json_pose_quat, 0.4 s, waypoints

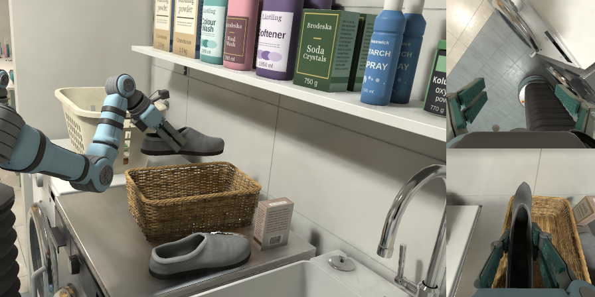R 555 -379 232, 51 -50 -70, -71 -71 -2, 34. L 553 212 118, 0 0 -100, 0 -100 0, 120. Camera -548 -740 580, 94 18 -30, 21 -97 8
{"right": {"position": [0.555, -0.379, 0.232], "rotation": [0.141, 0.850, -0.357, 0.361], "gripper": 0.034}, "left": {"position": [0.553, 0.212, 0.118], "rotation": [0.000, 1.000, 0.000, -0.001], "gripper": 0.120}}

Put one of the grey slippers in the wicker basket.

{"right": {"position": [0.497, -0.442, 0.182], "rotation": [0.120, 0.859, -0.356, 0.347], "gripper": 0.025}, "left": {"position": [0.552, 0.212, 0.117], "rotation": [0.000, 1.000, 0.000, 0.000]}}
